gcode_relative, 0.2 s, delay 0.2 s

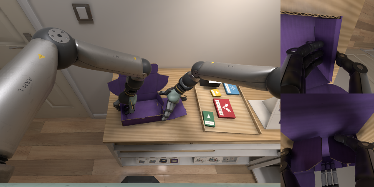R 543 -115 830, -18 57 -80, -98 -20 8, 126, tips 0 -89 136, 23 24 144, 0 85 139, -23 92 135. L 512 95 855, -6 32 -95, -14 94 32, 18, tips 0 19 144, 23 -17 145, 0 -17 146, -23 -17 145. Base. Head 0 53. Camera 127 -1 1505, 60 0 -80, 0 -100 0

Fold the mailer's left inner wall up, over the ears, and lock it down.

T1 G91 G1 X0.1 Y-0.3 Z-0.1
T1 M100 (index) 0.0 -4.7 0.3
T2 G91 G1 X-0.2 Y0.9 Z1.8 A-5.8 B-0.7 C0.0 S0.2
T2 M100 (thumb) 0.0 -2.0 -0.9
T2 M100 (index) 0.0 1.2 -0.7
T2 M100 (middle) 0.0 1.2 -0.7
T2 M100 (ring) 0.0 1.2 -0.7
